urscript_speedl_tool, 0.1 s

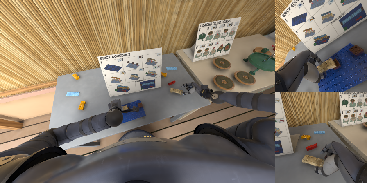R 344 597 360, -59 79 16, 26 0 97, 29, tips 15 16 125, 15 78 125, 7 43 74, -10 40 66, -22 39 60. L -114 589 203, 0 100 0, 30 0 -95, 15, tips 15 -27 124, 16 -68 125, 7 -45 63, -10 -42 56, -22 -42 51. Base. Head -8 60. Camera 1386, 0 87 50, 100 0 0

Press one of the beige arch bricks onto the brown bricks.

speedl(in_tool([0.000, 0.000, 0.000, 0.00, 0.00, 0.00]), a=5) # right
rq_move(178) # right
set_thumb([0.000, 0.000, 0.000]) # right
set_index([0.000, 0.000, 0.000]) # right
set_middle([0.000, 0.000, 0.000]) # right
set_ring([0.000, 0.000, 0.000]) # right
set_little([0.000, 0.000, 0.000]) # right
speedl(in_tool([-0.011, 0.001, 0.021, 0.00, 0.00, -0.04]), a=5) # left
rq_move(255) # left
set_thumb([0.000, 0.000, 0.000]) # left
set_index([0.000, 0.000, 0.000]) # left
set_middle([0.000, 0.000, 0.000]) # left
set_ring([0.000, 0.000, 0.000]) # left
set_little([0.000, 0.000, 0.000]) # left
set_base([0.000, 0.000, 0.00])
set_head([0.00, 0.00])
